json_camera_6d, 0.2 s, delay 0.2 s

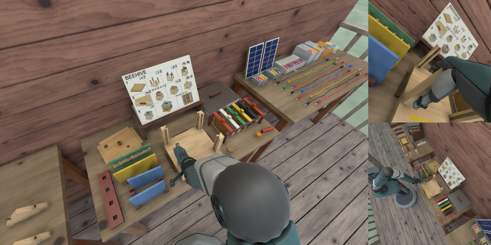R -24 182 793, -6 42 90, -33 -86 38, 90, tips 16 -6 124, 21 99 126, 4 99 125. Base. Head 70 53. Camera 873, 0 -61 -80
{"arm": {"position": [-0.024, 0.182, 0.793], "rotation": [-0.943, 0.272, -0.192, -0.327, -0.864, 0.382], "gripper": 0.090, "thumb": [0.016, -0.006, 0.124], "index": [0.021, 0.099, 0.126], "middle": [0.004, 0.099, 0.125]}, "base": [0.000, 0.000, 0.000], "head": [1.217, 0.919]}

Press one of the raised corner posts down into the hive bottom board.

{"arm": {"position": [-0.024, 0.189, 0.805], "rotation": [-0.946, 0.259, -0.195, -0.315, -0.876, 0.364], "gripper": 0.089, "thumb": [0.015, -0.006, 0.124], "index": [0.021, 0.099, 0.126], "middle": [0.004, 0.099, 0.125]}, "base": [0.000, 0.000, 0.000], "head": [1.216, 0.919]}
